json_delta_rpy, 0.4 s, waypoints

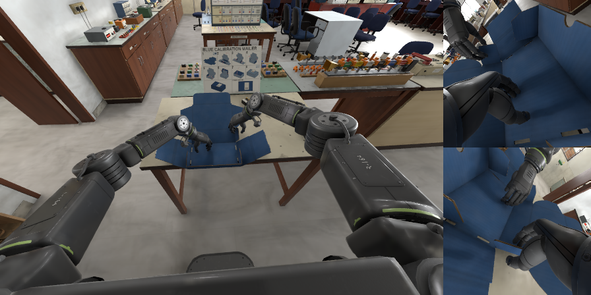R 663 -125 72, 11 -14 -98, 23 97 -11, 26, tips 13 19 104, 18 59 105, 3 58 105, -10 56 103, -23 62 92. L 601 56 17, -3 9 -100, -27 96 9, 39, tips 13 -13 105, 18 -65 105, 4 -65 105, -11 -66 102, -23 -68 91. Base. Head -4 50. Camera 128 -6 592, 64 -4 -77, -7 -100 0

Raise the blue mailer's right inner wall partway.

{"right": {"position": {"x": 1.0, "y": 0.3, "z": -1.1}, "rotation": {"roll": 0.0, "pitch": 0.1, "yaw": 0.0}, "grip": 0.20, "thumb": {"thumb_x": 0.1, "thumb_y": 4.4, "thumb_z": 0.0}, "index": {"index_x": 0.0, "index_y": -6.3, "index_z": 0.0}, "middle": {"middle_x": 0.0, "middle_y": -7.1, "middle_z": 0.0}, "ring": {"ring_x": 0.0, "ring_y": -9.3, "ring_z": -1.0}, "little": {"little_x": 0.0, "little_y": -6.4, "little_z": 0.0}}, "left": {"position": {"x": -1.0, "y": 2.4, "z": -9.8}, "rotation": {"roll": 1.3, "pitch": 0.4, "yaw": 0.1}, "grip": 0.52, "thumb": {"thumb_x": 0.1, "thumb_y": 0.1, "thumb_z": 0.0}, "index": {"index_x": -0.8, "index_y": -5.2, "index_z": 1.4}, "middle": {"middle_x": 0.0, "middle_y": -1.0, "middle_z": 1.0}, "ring": {"ring_x": 0.0, "ring_y": 0.2, "ring_z": 0.0}, "little": {"little_x": 0.0, "little_y": 0.2, "little_z": 0.0}}}
